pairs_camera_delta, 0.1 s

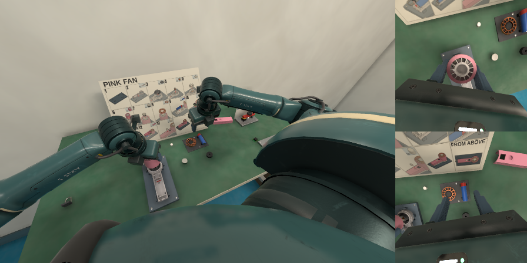R 14 -23 580, -12 46 88, 88 -36 31, 58. L -170 94 489, 3 43 90, 100 7 -7, 56. Base. Camera 501, 0 -71 -71

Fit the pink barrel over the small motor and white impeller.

L: position x=+0 y=+4 z=+4 grip=-10 | base forward=+0 left=+0 turn_left=+0.0
